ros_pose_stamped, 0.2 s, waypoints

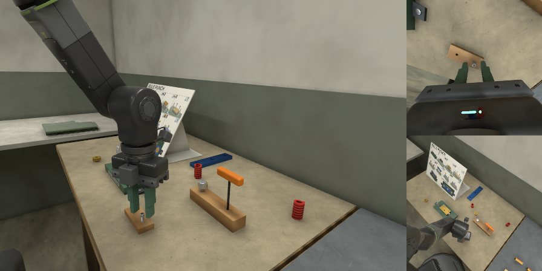R 389 128 45, 0 0 -100, 69 -73 0, 30. Base. Camera 330 -331 342, 38 88 -28, 92 -39 2
pose: {position: {x: 0.3890, y: 0.1281, z: 0.0452}, orientation: {x: 0.930, y: 0.368, z: -0.002, w: 0.001}}
gripper: {position: 0.0296}
base: {forward: 0.0000, left: 0.0000, turn_left: 0.000}

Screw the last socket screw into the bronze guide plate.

pose: {position: {x: 0.3887, y: 0.1276, z: 0.0401}, orientation: {x: 0.930, y: 0.368, z: -0.001, w: 0.000}}
base: {forward: 0.0000, left: -0.0001, turn_left: 0.000}
